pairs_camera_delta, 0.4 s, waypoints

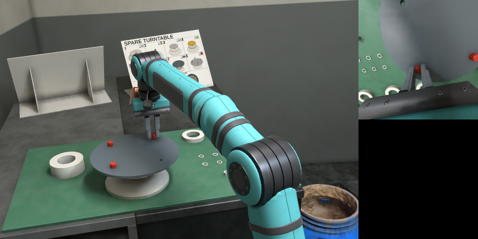R -84 45 1307, 5 91 41, -97 14 -19, 15. Camera 701, -5 -91 -41

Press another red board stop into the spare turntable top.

position x=+1 y=+16 z=+7 rotation rx=+0.0 ry=+0.0 rz=+0.1 grip=-15
